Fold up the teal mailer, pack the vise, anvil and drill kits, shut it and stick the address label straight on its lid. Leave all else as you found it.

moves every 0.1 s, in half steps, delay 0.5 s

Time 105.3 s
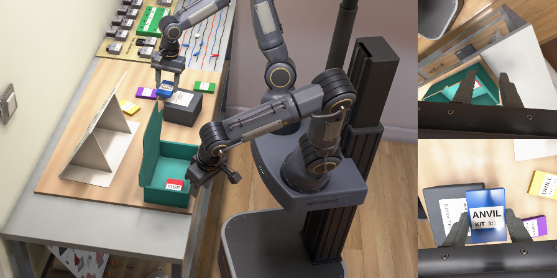C542 R482802649496599487403499526053e547710688 L511790521488598516431503428036e590705529

R518500374500494500500
R494498368
R481496370497498499500
R480502371
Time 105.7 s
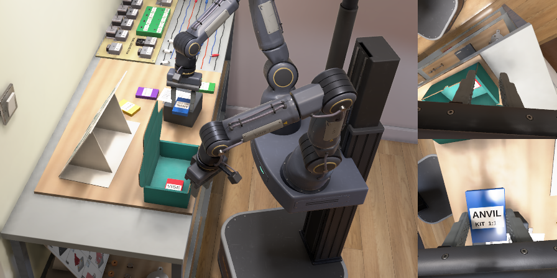C542 R497803626497599487402500518053e547708684 L511790521488598516431503428036e590704529

R482530391498500501500
R484566415
R487598457
R491614489
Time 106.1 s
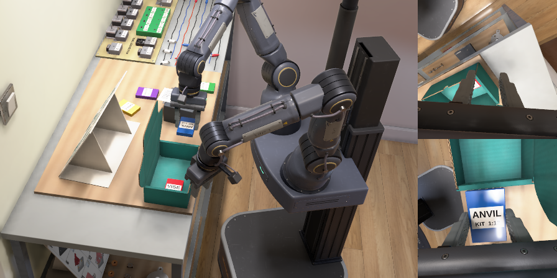C542 R499803600498599487401500515053e536711672 L511790520488598516431503428036e590704529

R497590506
R499550507498500501510
R500518504
hold
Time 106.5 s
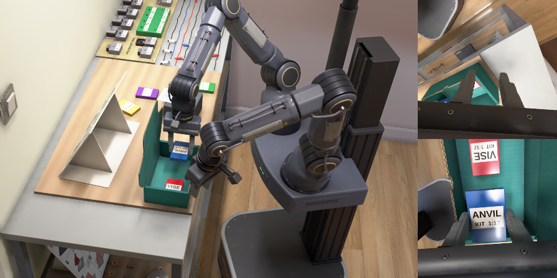C542 R495812578498599487401500514053e524719654 L511790520488598516431503428036e590704529

hold
hold
hold
hold
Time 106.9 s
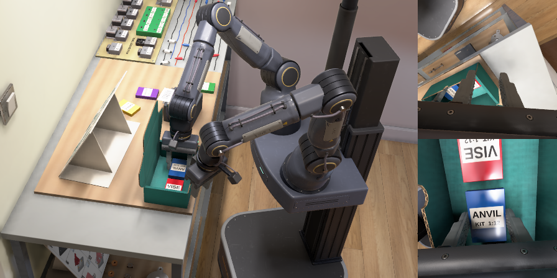C542 R494828578498599486401500514053e518725647 L511790520488598516431503428036e590704529

hold
hold
hold
R502500503
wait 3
R503448505
R504398511
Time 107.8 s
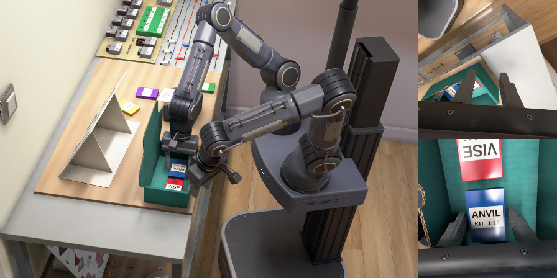C542 R494828579498599486401500514063e518726647 L511790520488598516431503428036e590704529

R510380534e541454560
R515402563
R519436595
R522468616502500499539
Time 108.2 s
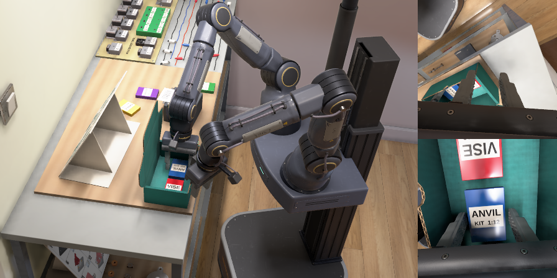C542 R495828579498599486401500514063e518726648 L511790520488598516431503428036e590704529

R520490624502506499500
R512494627500514500500
R495496625497520499500
R477496626497522499500
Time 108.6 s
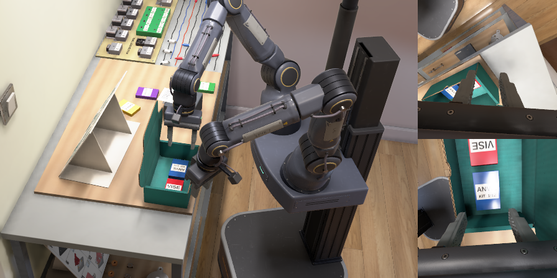C542 R496806588497599486401499514063e526717659 L511790520488598516431503428036e590704529

R456496617500522500500
R442496616500524500500
R439496611498524501500
R435496608498524501500
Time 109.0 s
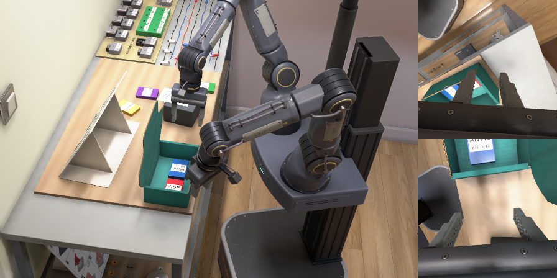C542 R499804613496599486402499521086e540710676 L511790520488598516431503428036e590704529

R426496600498520501500
R414498591498518501500
R401498568
R385500549501504502500
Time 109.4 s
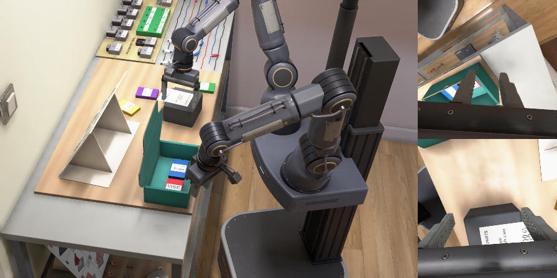C542 R490803637494599485407500536102e549708685 L511790520488598516431503428036e590704529

R382514523
R388532506
R408562481
R433580462
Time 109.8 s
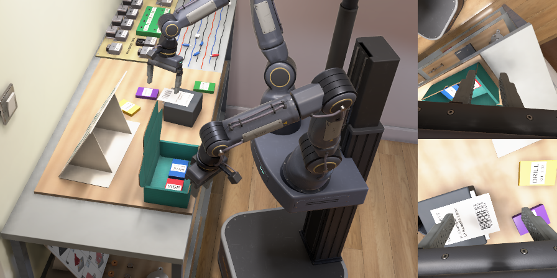C542 R473802657492598484413501549102e547710689 L511790521488598516431503428036e590704529

R465560467
R488524484
hold
hold
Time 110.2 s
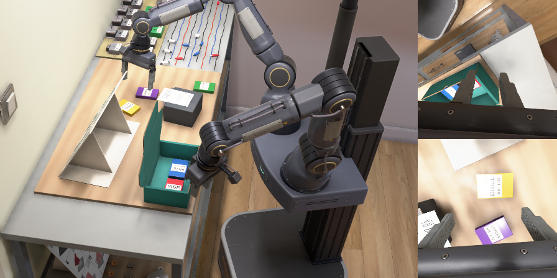C542 R450807662492598485413501550102e529721689 L511790521488598516431503428036e590704529

hold
hold
R503500498
R502498496
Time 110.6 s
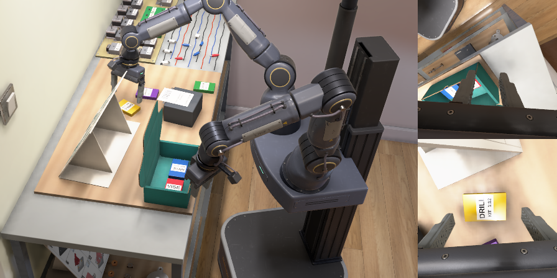C542 R443817657492598485413500549102e519730685 L511790521488598516431503428036e590704529

hold
R502498499
hold
hold
R504534500500504500497
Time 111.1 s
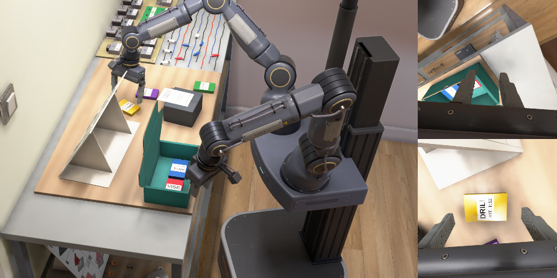C542 R443817657491598485413500549102e519730685 L511790521488598516431503428036e590704529

R507566496500506500500
R505568497e480530505
R501542497500502500500
R499516498500502500497
R501504497
R502500499500500500497
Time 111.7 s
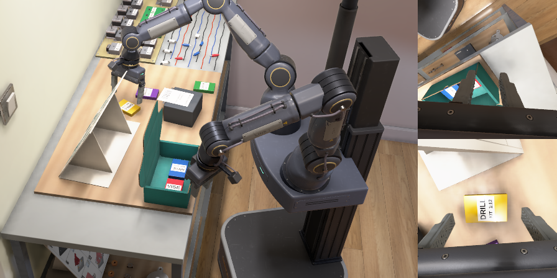C542 R443819657491598485414500550102e518730685 L511790521488598516431503428036e590704529

hold
R502500499500498500497
hold
R502500499500500500497
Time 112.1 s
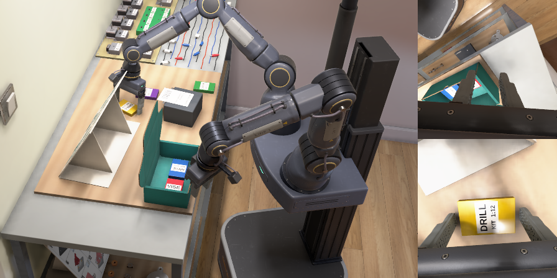C542 R444829656491599485415500552096e515735686 L511790521488598516431503428036e590705529

hold
R502498499498500501497
R503494501
R504468502500500500497
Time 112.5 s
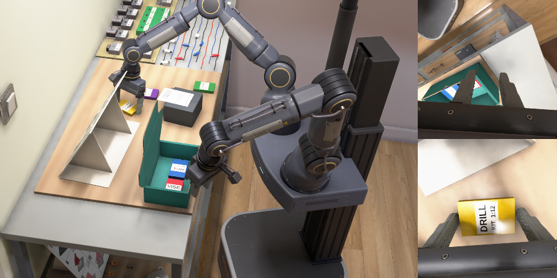C542 R444829656491599485415500552090e515735685 L511790521488598516431503428036e590705529

R506444506
R505452504500500500497
hold
R500498500500500500497
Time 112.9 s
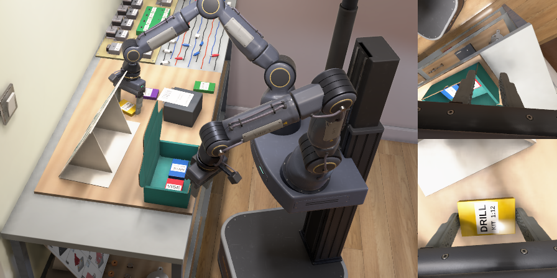C542 R444829656491599485415500552084e515735685 L511790521488598516431503428036e590705529

hold
R503498501500500500497
hold
R504498502500500500497
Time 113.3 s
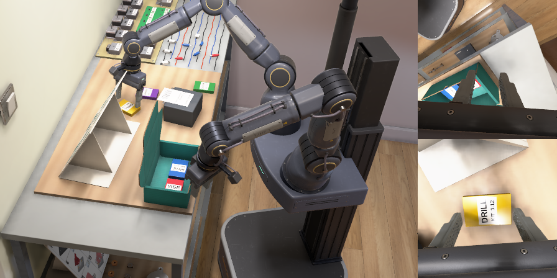C542 R444822657491598485415500552078e518731686 L511790521488598516431503428036e590705529

hold
R504498502500500500497
R503498501
R503498501500500500497
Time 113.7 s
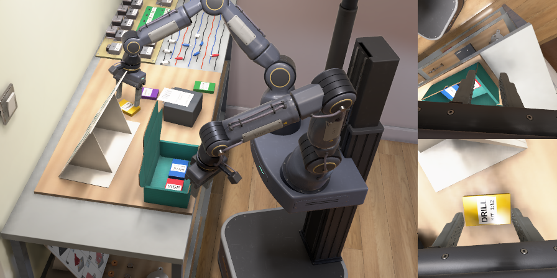C542 R444821657491599485415500552072e518731686 L511790521488598516431503428036e590705529

R500498500
R500498500500500500497
hold
R503498501500500500497
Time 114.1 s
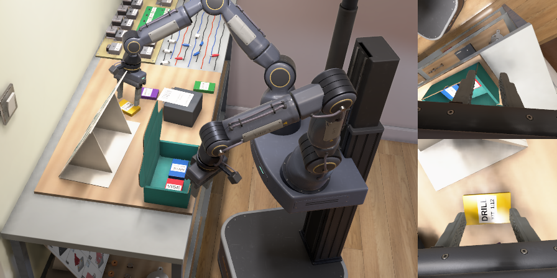C542 R444821657491599485415500552066e518731686 L511790521488598516431503428036e590705529

hold
R503498501501500502497
hold
R502498499500500500497
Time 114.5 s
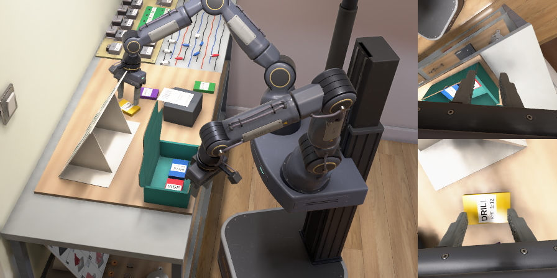C542 R444821657491599485415500552060e518731686 L511790521488598516431503428036e590705529

hold
R502500499498500501497
hold
R503498501500500500497
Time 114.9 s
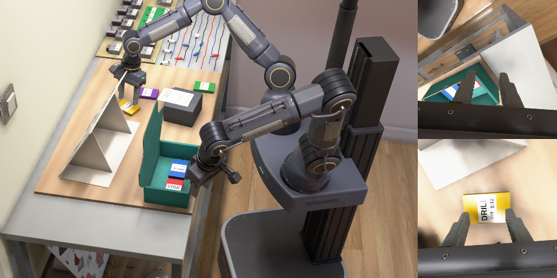C542 R444821657491599485415500552054e518731686 L511790521488598516431503428036e590705529

hold
R500498500500500500497
hold
R503498501500500500497
